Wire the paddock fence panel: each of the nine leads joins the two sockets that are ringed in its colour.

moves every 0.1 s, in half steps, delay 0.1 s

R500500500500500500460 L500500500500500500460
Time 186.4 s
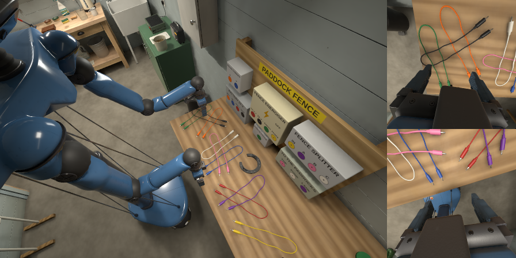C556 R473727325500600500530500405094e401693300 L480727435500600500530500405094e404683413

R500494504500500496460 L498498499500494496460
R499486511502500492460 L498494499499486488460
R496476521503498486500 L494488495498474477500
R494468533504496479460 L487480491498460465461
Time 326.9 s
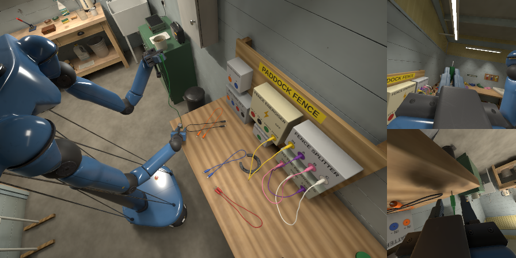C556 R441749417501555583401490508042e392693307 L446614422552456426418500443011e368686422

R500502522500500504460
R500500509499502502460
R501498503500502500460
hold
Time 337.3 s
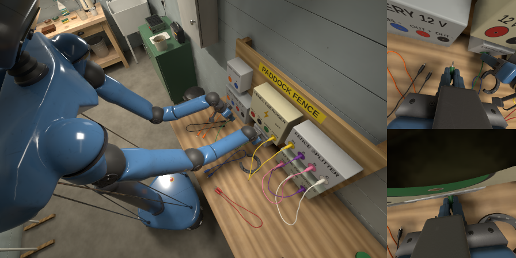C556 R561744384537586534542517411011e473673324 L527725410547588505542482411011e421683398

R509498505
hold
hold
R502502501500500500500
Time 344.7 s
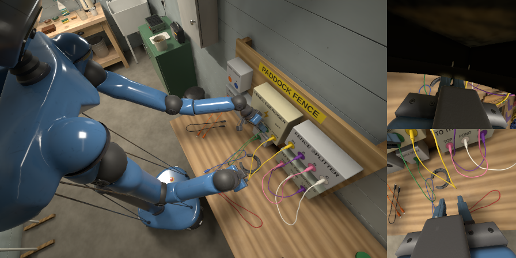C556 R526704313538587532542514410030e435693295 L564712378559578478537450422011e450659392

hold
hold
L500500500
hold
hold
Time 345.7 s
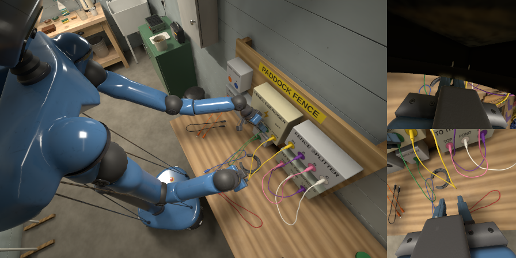C556 R526704314538587532542514410030e434693295 L564712378559578478537450422020e450659391

hold
hold
R499500502502504501500 L499496502
R498500504506514501500 L495490504
R492500507514528503500 L490482506501498498500
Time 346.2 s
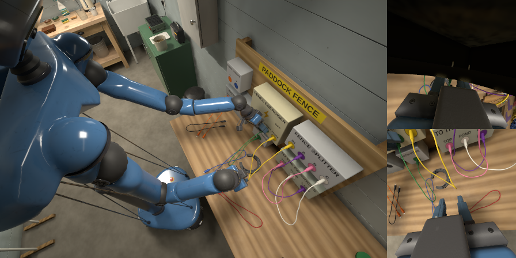C556 R526704314539587532541515410030e434693295 L564712378559578478537450422030e450659392

R484500514524544506500 L477470506
R472500524534556508512 L464464504500500496504
R457500536541560512500 L452464502499502493500
R444502548545558514500 L443470498501504489500
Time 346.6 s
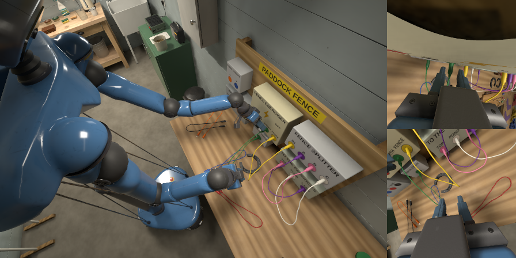C556 R523704317545583533511532406030e426694295 L559706379560577479536450422030e444666392

R436502559546554516500 L436478499504504484500
R427504568547550522500 L428488506506506483500
R420506574549544527500 L422500521511506483500
R414506577548538529500 L420512538517508484500
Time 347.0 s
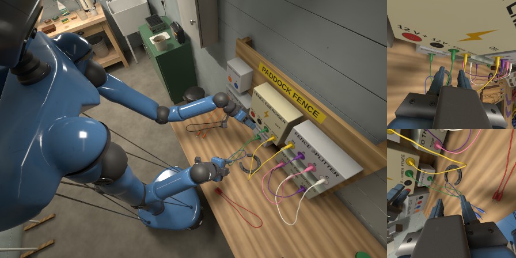C556 R509705329550577541468560426042e408692292 L545701379567571479529448419034e428679392

R410506580547532531500 L422526557522508489500
R412506581545528534500 L428538576523506494500
R412508581544526541500 L438550587528504498500
R415510578544526542500 L450560594529504504500
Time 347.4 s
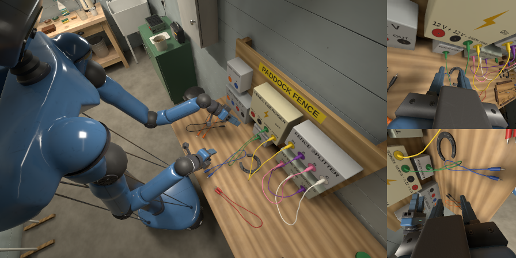C556 R490706346545571554438568461042e396688280 L528706391572567485520459411034e409688394

R421510572542526546500 L462570597527506509500
R429512565540526549500 L469578596524506514500
R437512558539528551500 L473584592524508519500
R449512548536532552500 L479586581523510521500
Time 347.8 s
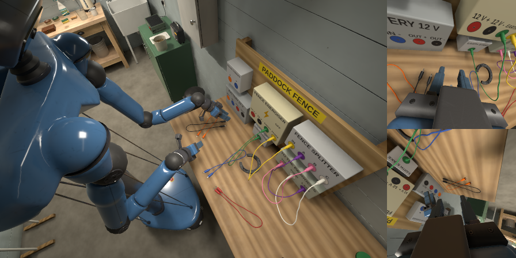C556 R472708362533566568413549496042e396685268 L519721412568574496518479404034e402690397

R461512536535534551500 L485586569520514522500
R472512524530532547500 L490576551518516522500
R485510512520526535500 L494556530513514518500
R493504505511516522500 L495536513508510511500
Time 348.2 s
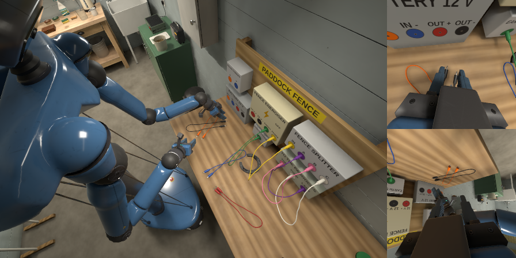C556 R463711370528559576404511527042e400684261 L515739427555584502509496400034e407689401

R497500501506506510500 L498516504
hold
R500500500
hold
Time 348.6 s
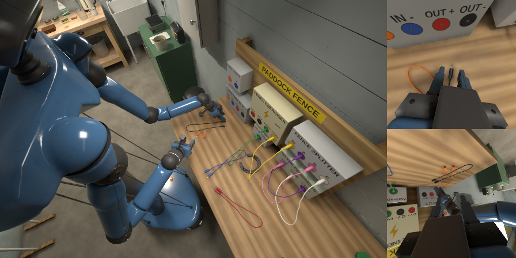C556 R463712371527557577406499534042e400683261 L514744429551586502505500400034e409688402

hold
L498508499
L497520496
L497536496
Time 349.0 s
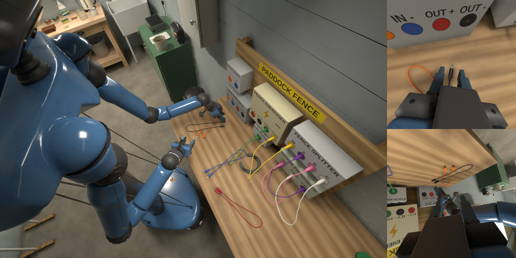C556 R463712371527557577406499534042e400683261 L514745429551586503505500400034e409688402

L495544497
L496538498499498502500
L498526499500498504466
L500512500
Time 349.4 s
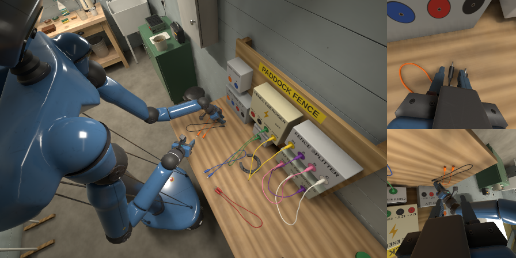C556 R463712371527557577406500534042e400683261 L514753429550586503505500400034e409688402

hold
hold
hold
hold
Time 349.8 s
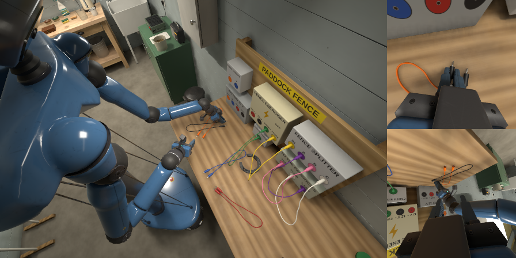C556 R463712371527557577406500534042e400683261 L514755429549587503506500400012e410687403

L500498500499500497500
L500488500500500496500
L501470498499502488500
L500442496499504475500
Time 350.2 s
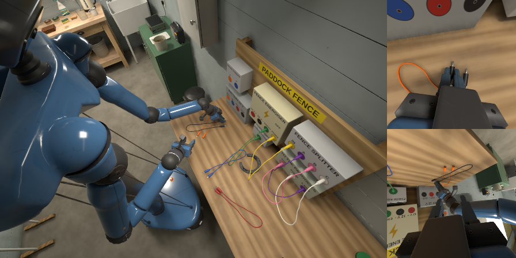C556 R463712371527557577406500534042e400683261 L514753429552586503505500400011e409688402

L498414495497504462500
L496386489494508450500
L496366487493512438500
L496358487492512433500
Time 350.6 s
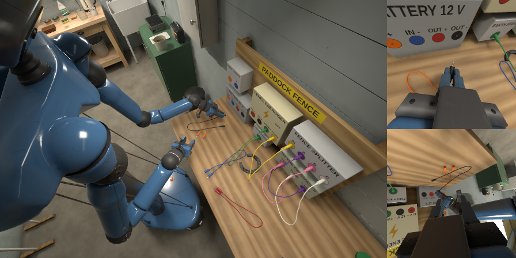C556 R463712371527557577406500534042e400683261 L513728426579561496498496400011e393692398

L495356488492512433500
L496364491494510436500
R502500501 L496374491494508441500
R509504505501500498500 L496380489493510443500
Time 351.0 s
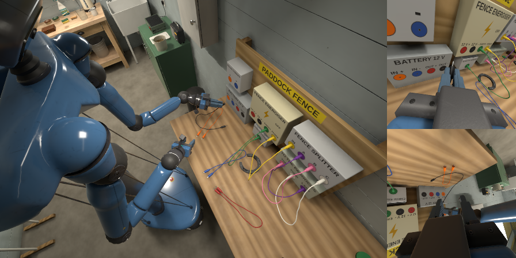C556 R463712371527557577406500534042e400683261 L512702424596524488489494401011e385693395

R520510510502500496500 L495386488494510445500
R537522519502502496500 L496386489493508447500
R553532527505502496500 L496384489493508447500
R570538535505504496500 L496382491493508447500
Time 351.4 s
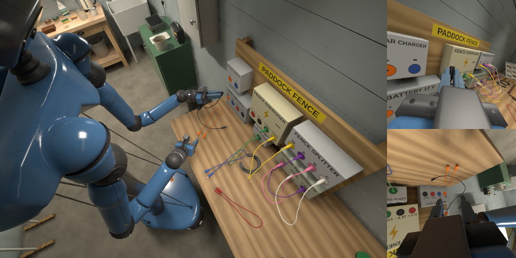C556 R469715374529555578406501534042e401685265 L511677421597484481480496402011e383694395

R579544538502504496500 L496378491494508450500
R583548540501504498500 L497372492497506462500
R582548542 L497370492497506476500
R579548543 L497374492498504486500
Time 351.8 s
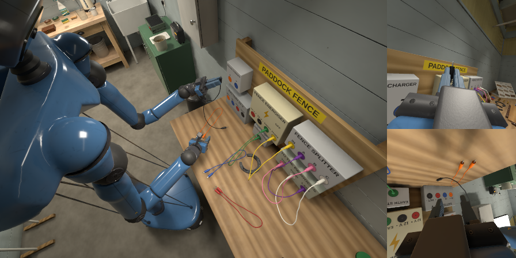C556 R486725383532553578407502537042e408691279 L510650420586454478475500403011e389693397

R577552543 L496380494
R571554545497500501500 L496392498
R566556547494500504500 L497408501
R556552544494498504500 L499430502498498499500
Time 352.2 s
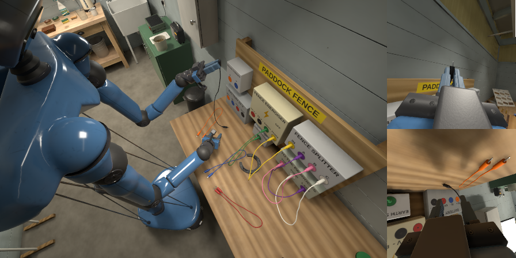C556 R502737393532554578407502536042e422694293 L510626418584451477473500404011e396692401

R544544541495496504500 L499446502
R528532528 L498460499
R514520516497498501500 L498476499
R505508507 L496488498
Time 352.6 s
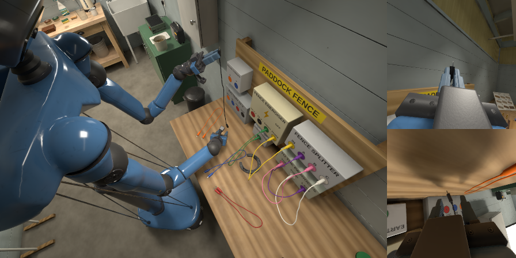C556 R511746401529557577406501534042e435693304 L510615419584450478474500403011e401690403

hold
R498498499 L498498499
hold
hold
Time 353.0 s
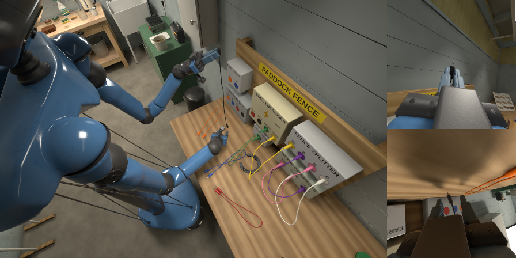C556 R511746401528558577406501534042e436692305 L509614419584450478474500403011e402690403

hold
hold
hold
R504502506500500496500
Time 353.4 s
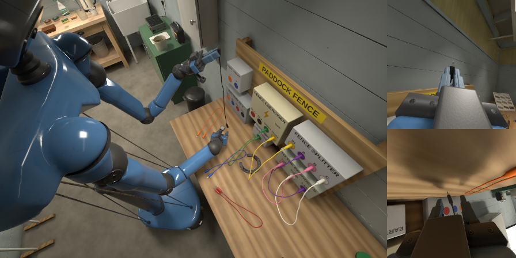C556 R511746401528558577406501534042e436692305 L509614419584450478474500403011e402690403

R510506516501500489500 L500500500
R519508530501500485500
R524510537500500482500
R525510544498500481500
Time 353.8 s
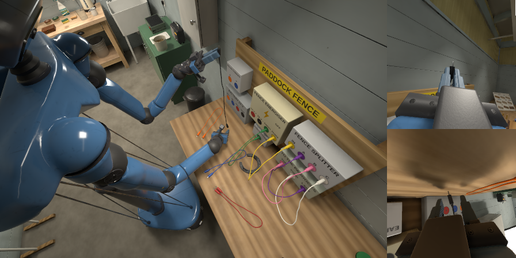C556 R515748407534554577407511534042e440691310 L509614419584450478474500403011e402690403

R523508543497500485500
R517504533498500490500
R510502521499500493460
R504500511500500496460
